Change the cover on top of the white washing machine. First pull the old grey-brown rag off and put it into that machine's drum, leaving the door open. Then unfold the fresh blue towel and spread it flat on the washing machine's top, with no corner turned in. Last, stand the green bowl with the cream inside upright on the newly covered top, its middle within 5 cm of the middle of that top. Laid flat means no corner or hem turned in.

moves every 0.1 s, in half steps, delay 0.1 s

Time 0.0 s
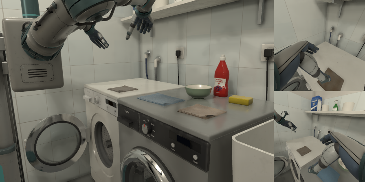C512 R497482478461577551544466583093t515490622i521603619m504605623r487605619l472601598e475474354 L451493582562578511512505401093t515510622i521397619m504395623r487394619l472398598e347496563

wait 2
Li501500500r500508502l500502501
Li502500500m501500500r500536501l501519507
Lm502500500r501558485l504543503
Lr503561465l508561482
Li501500500r504539462l509549468
Lr503517472l506526473
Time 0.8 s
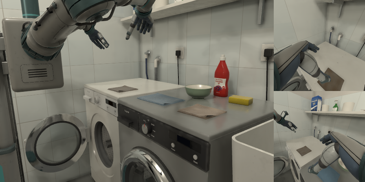C512 R497482478461577551544466583093t515490622i521603619m504605623r487605619l472601598e475474354 L451493582562578511512505401093t515510622i523397619m506395623r488452608l475440602e347496563

Lr501505487l503508484
Lt500499500i500501500m500501500l502502493
L503506499t500488500i500510503m500512500r500501496
L507518497500502500500i500510503
L515536495500506500500t500489500m500511500
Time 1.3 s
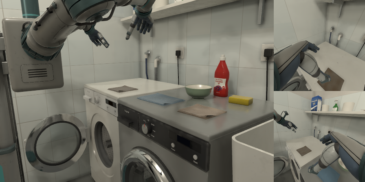C512 R497482478461577551544466583093t515490622i521603619m504605623r487605619l472601598e475474354 L452494582562578511512505401093t515507622i524399620m506398623r491469580l481468572e347496563

L525554495501508498500t500488500i500510502m500511500r500500499
L532572492501510498500i500509501m500507500
L537586491501512498500t500491500i500504501r500500498l501500499
L540592490501514498500t500501500i500503500m500505500r500500499l501500500
L541592488501512498500t500501500i500503500
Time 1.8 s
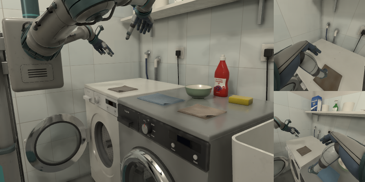C512 R497482478461577551544466583093t515490622i521603619m504605623r487605619l472601598e475474354 L459510580563577507504505400061t515490622i524414623m506413623r491469578l482468571e346498562

L540592490501510498500t500501500
L538590493501510498500t500497500
L533584497501508498500t500489499i500504500m500506499r500500498l501500499
L529580502501506498500t501477496i499511500m500512498r500501496l501501497
L523568508t500496499i500501500m500502499r500500499l501500500
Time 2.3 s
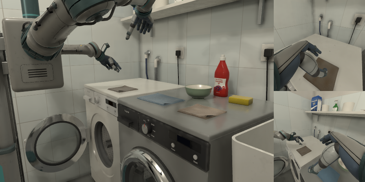C512 R497482478461577551544466583093t515490622i521603619m504605623r487605619l472601598e475474354 L469534577564577501494507400054t515487622i524417623m506419623r491469578l482468570e351496565

L518556509t500507501i500497500m501495501r500500501l500499502
L513540509l500499502
L507524507t500508501
L504514505m500498500
hold
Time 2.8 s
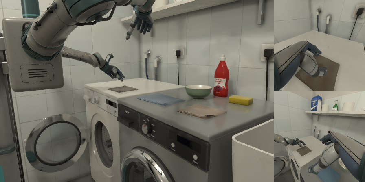C512 R497482478461577551544466583093t515490622i521603619m504605623r487605619l472601598e475474354 L474548580565576501493507401053t515486622i523418623m507418623r492469578l482468570e358493568

L500500500
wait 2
L499506502
L499518502
L499532502
L500542504
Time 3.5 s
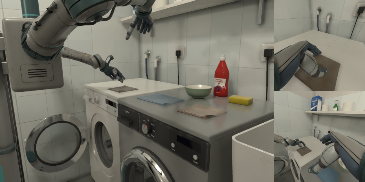C512 R497482478461577551544466583093t515490622i521603619m504605623r487605619l472601598e475474354 L474550580565576501493507401055t515487622i523418623m506417623r492469578l482468570e359493568

L500542504
L499536502
L499528502
L500524500
L500518500
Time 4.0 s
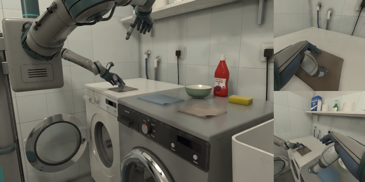C512 R497482478461577551544466583093t515490622i521603619m504605623r487605619l472601598e475474354 L474560581565576501493507401055t515487622i523418623m506417623r492469578l482468570e362493569

L500512500
L500510500
hold
Lt498500500m499500500
hold
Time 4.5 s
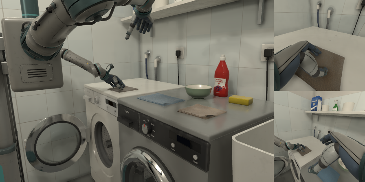C512 R496482478461577551544466583093t515490622i521603619m504605623r487605619l472601598e475474354 L474562581565576501493508401054t517487622i523418623m507417623r492469578l482468570e364493569

Lt497499500i500498500m499501500
L500506500t498495500i500502500m499505500
Li500502500
hold
L500506500i500502500m499505500
hold
Lt499503500m500505500
L500506500i500501500m500505500
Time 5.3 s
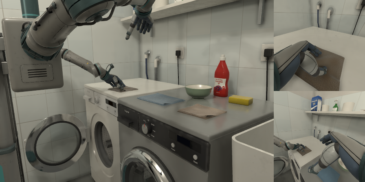C512 R496482478461577551544466583093t515490622i521603619m504605623r487605619l472601598e475474354 L474562581565576501493508401048t516483622i523420623m507421623r492469578l482468570e364493569

hold
Lm499505500
Li500496500m499505500
Lm499505500
Lm499506500
Li500496500m499506500
Lm499506500
Li500497500m499507500
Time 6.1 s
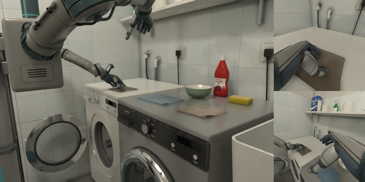C512 R496482478461577551544466583093t515490622i521603619m504605623r487605619l472601598e475474354 L474562581565576502493508401050t516486622i524415623m507427623r492469578l482468570e364493569

Li500497500
Lm499507499
Li500497500m499508499
Li500497500
Lm499507500
Lt500491499i500503500m499505498
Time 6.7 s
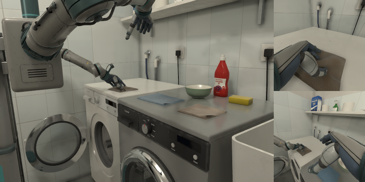C512 R496482478461577551544466583093t515490622i521603619m504605623r487605619l472601598e475474354 L474562581565576502493508401049t516486622i524411623m507433623r492469578l482468570e364493569

Lt501477495i499511501m499511495r500501496l501501497
Lt502464489i499518501m498517492l502501496
Lt503468488i499518500m499517493r500501496
L498506499i499514498m499513495r500501496l502500496
Lt501484494i499516496m499516496r500501496l501500496
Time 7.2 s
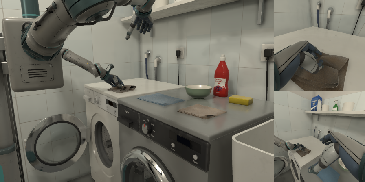C512 R497482478461577551544466583093t515490622i521603619m504605623r487605619l472601598e475474354 L474562581565576501493508401004t518456615i523427624m506447618r492470575l483469566e364493569

Lm499516496r500501496
Lm499515495r500501496l501501496
Lt499486493i500508497m498516493r500501496l501500496
Lt499485493i500509498r500501496l501500496
Lm498515493r500501496
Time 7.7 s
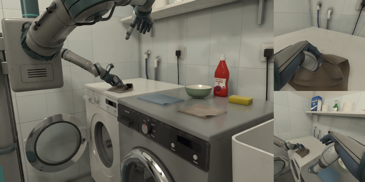C512 R496482478461577551544466583093t515490622i521603619m504605623r487605619l472601598e475474354 L474562581565576501493508401000t521451614i522437621m505455620r492471569l483470560e364493569

Lt498484492i499511497r500500496l500500498
Lt498484491i498512496m498513492
Lt498483490i498513496
Lr500499497
L499502497
L498492499
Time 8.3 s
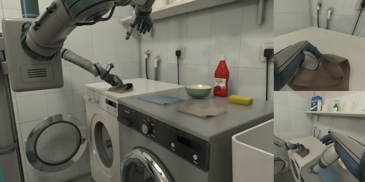C512 R496482478461577551544466583093t515490622i521603619m504605623r487605619l472601598e475474354 L474562581565576501493508401000t522450615i523437622m505458620r492471564l483469557e364493569

L493476503500502500500
L482458505501506498500
L465446510502512497500
L447438516503516495500
L431438522503520492500e385556428
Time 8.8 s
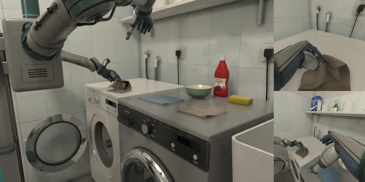C512 R497482478461576551544466583093t515490622i521603619m504605623r487605619l472601598e475474354 L468552582565576498487509401000t522449615i523436622m505460619r492471564l483469556e352497566

L420446524503524492500
L411458528504526493500
L408468528506524494500
L406484520506522494500
L406502509504520493500
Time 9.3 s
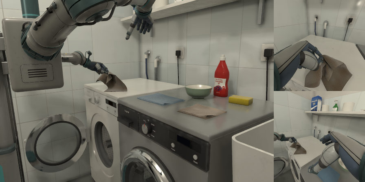C512 R497482478461576551544466583093t515490622i521603619m504605623r487605619l472601598e475474354 L445540589568572486467513407000t522449615i523436622m505460619r492471564l483469556e324505543

L413518494503514495500
L423528483504510498500e465468437
L426540471503508499500e467518422
L427548462501506498500e471554405
L436558459499508497500e480538420
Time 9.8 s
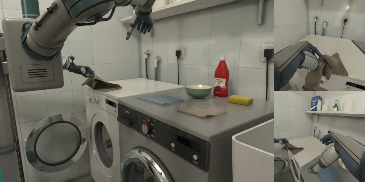C512 R497482478461576551544466583093t515490622i521603619m504605623r487605619l472601598e475475354 L422547584569570481458517411000t522449615i523436622m505460619r492471564l483469556e312497524

L452564464e491492463
L463574476502504501500e497484491
L472590484e501514498
L483598489506502502500e506544499
L492602490511500502500e512558503
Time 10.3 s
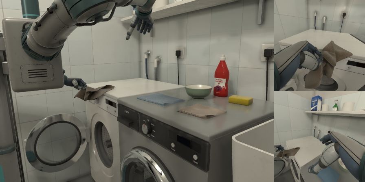C512 R497482478461576551544466583093t515490622i521603619m504605623r487605619l472601598e475475354 L411567577569570479455518412000t522449615i523436622m505460619r492471564l483469556e310502512

L501604491515500503500e515564503
L507594493521502504500e517558504
L510590492523500505500e518554505
L510584492523500505500e520550506
L509576494523500505500e522548507
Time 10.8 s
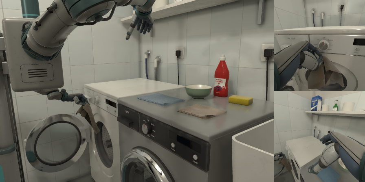C512 R497482478461577551544466583093t515490622i521603619m504605623r487605619l472601598e475474354 L412594574567574491455530416000t522449615i523436622m505461619r492471564l483469556e314519513

L507554497517500504500e518534505
L506536499511500502500e512522503
L503516499506500502500e506510502
hold
hold
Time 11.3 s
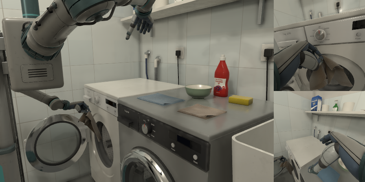C512 R497482478461577551544466583093t515490622i521603619m504605623r487605619l472601598e475474354 L413605574566575499454539420000t522449615i523436622m505461618r492471564l483469556e318527514

hold
L500500500
hold
R500502500 L500502500
R500510500e500510500 L500510500e500510500
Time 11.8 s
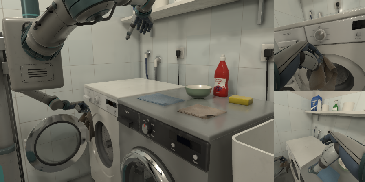C512 R497482478461577551544466583093t515490622i521603619m504605623r487605619l472601598e475474354 L413605574565576499454539420000t522449615i523436622m505461618r492471564l483469556e318527514

R500520500e500522500 L500520500e500520500
R500530500e500532500 L500528500e498530499
R500536500e500538500 L500536500e498536499
R500544500e500542500 L500544500e502542501
R500550500e500542500 L500550500e503544502
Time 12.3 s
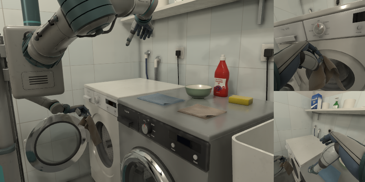C512 R497490478461577551544466583093t515490622i521603619m504605623r487605619l472601598e475481354 L413613574565576499454539420000t522449615i523436622m505461618r492471564l483469556e318533514

R500548500e498542499 L500548500e502544501
R500542500e500542500 L500542500e500542500
R500538500e500542500 L500540500e498540499
R500542500e500542500 L500544500e500542500
R500542500e500542500 L500542500e500542500
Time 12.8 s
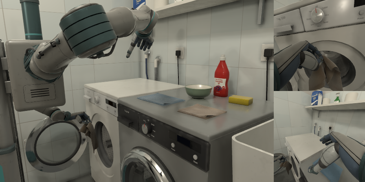C512 R496502478461577551544466583093t515490622i521603619m504605623r487605619l472601598e475492354 L413625574566576499454539420000t522449615i523436622m505461618r492471564l483469556e318545514

R500542500e500542500 L500540500e500540500
R500538500e500540500 L498538499e498538499
R500540500e500540500 L498542499e500540500
R500540500e500540500 L500540500e500540500
R500542500e500540500 L502540501e500542500
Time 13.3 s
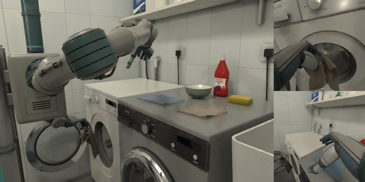C512 R496514478461577551544466583093t515490622i521603619m504605623r487605619l472601598e475504354 L413637574565576499454539420000t522449615i523436622m505461618r492471564l483469556e318556514

R500540500e500542500 L500540500e498542499
R500542500e500542500 L500544500e500542500
R500540500e500540500 L500540500e500540500
R500540500e500540500 L500538500e500540500
R500538500e500540500 L500538500e498540499
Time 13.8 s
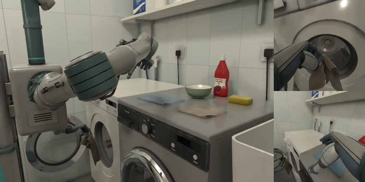C512 R496525478461577551544466583093t515490622i521603619m504605623r487605619l472601598e475515354 L413648574566576499454539420000t522449615i523436622m505461618r492471564l483469556e319568514

R500540500e500542500 L500540500e500540500
R500542500e500542500 L500542500e500540500
R501542498e500540500 L500542500e500540500
R501538498e500538500 L500538500e500538500
R500536500e500538500 L500536500e498538499
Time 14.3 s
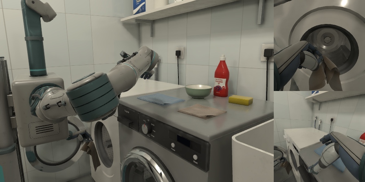C512 R497536478461577551544466583093t515490622i521603619m504605623r487605619l472601598e475526354 L413659574565576499454539420000t522449615i523436622m505461618r492471564l483469556e318579514

R500532500e501538503 L500532500e497536498
R500524500e501532503 L500526500e496530500
R500516500e501520503 L500516500e497518501
Le498506499
hold
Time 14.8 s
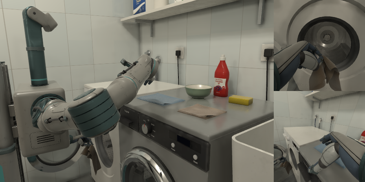C512 R497542478461576551544466583093t515490622i521603619m504605623r487605619l472601598e475535354 L413665574565576499454539420000t522449615i523436622m505461618r492471564l483469556e318587514

hold
hold
hold
R500502500
hold
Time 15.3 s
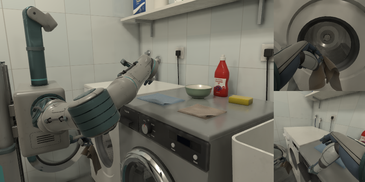C512 R497543478461577551544466583093t515490622i521603619m504605623r487605619l472601598e475535354 L413665574565576499454539420000t522449615i523436622m505461618r492471564l483469556e318587514

hold
hold
hold
hold
hold
hold
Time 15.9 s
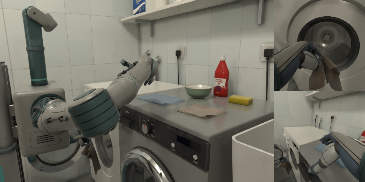C512 R497543478461577551544466583093t515490622i521603619m504605623r487605619l472601598e475535354 L413666574565576499454539420000t522449615i523436622m505461618r492471564l483469556e318587514

hold
hold
hold
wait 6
Le499494509
Le498488518
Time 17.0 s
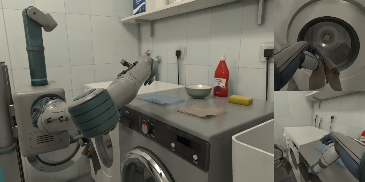C512 R497543478461577551544466583093t515490622i521603619m504605623r487605619l472601598e475535354 L413666574565576499454539420000t522449615i523436622m505461618r492471564l483469556e318587514

Le499486523
Le500484526
Le500480529
Le501480532
Le503478533
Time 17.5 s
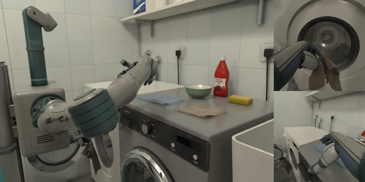C512 R497543478461577551544466583093t515490622i521603619m504605623r487605619l472601598e475535354 L413665574566576499454539420000t522449615i523436622m505461618r492471564l483469556e318583520

Le505476537
Le507474540
Le511476543
L501502498e515472548
Le518470550
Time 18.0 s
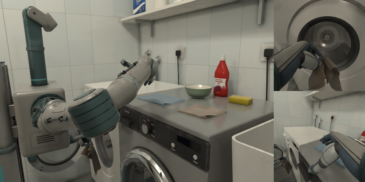C512 R497543478461577551544466583093t515490622i521603619m504605623r487605619l472601598e475535354 L413665574565576499454539420000t522449615i523436622m505461618r492471564l483469556e319577530

Le522470550
L500500500e525470550
Le530470550
Le536470552
Le540474549
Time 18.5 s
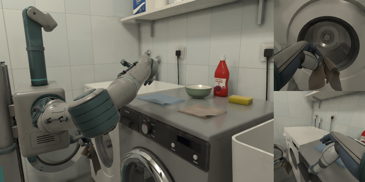C512 R497543478461577551544466583093t515490622i521603619m504605623r487605619l472601598e475535354 L413666574566575499454539420000t522449615i523436622m505461618r492471564l483469556e326569544

Le542476546
Le542480542
Le547478542
L500502500e545482537
L499502497499500502500e536488528
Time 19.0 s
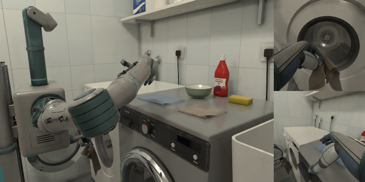C512 R497543478461577551544466583093t515490622i521603619m504605623r487605619l472601598e475535354 L413665574566575499454539420000t522449615i523436622m505461618r492471564l483469556e337562556

Le529492521
hold
Le514498511
hold
hold
